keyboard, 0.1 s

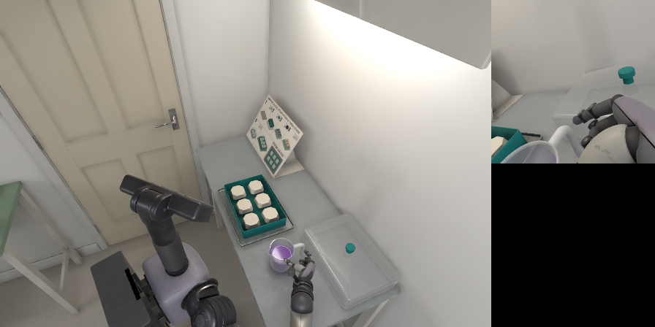R 159 957 519, -41 36 84, 91 8 41, 51, tips 13 -4 105, 12 83 105, 6 37 62, -8 34 55. Base. Camera 1099, -2 68 73, 100 3 0

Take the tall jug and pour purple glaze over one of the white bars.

> s1 i1 q1
